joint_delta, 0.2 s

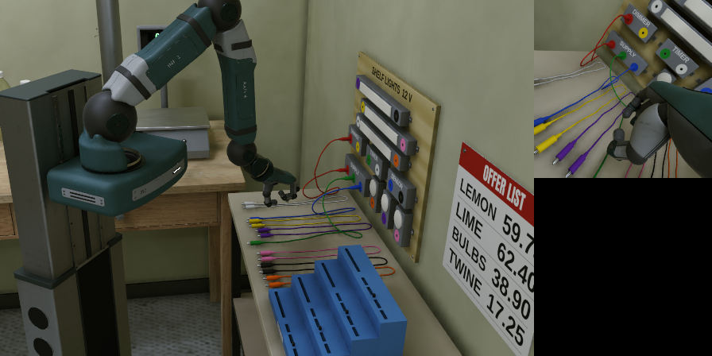R joints -56 45 131 -40 8, 305 396 102, 0 14 -99, 64 76 11, 12, tips 17 28 107, 18 66 107, 6 43 74. Torso joints 810. Base. Camera 879 -1002 854, -37 83 -41, 91 41 2

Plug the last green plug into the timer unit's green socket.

R491503539437344501t500500500i500500500m500500500 B500500500
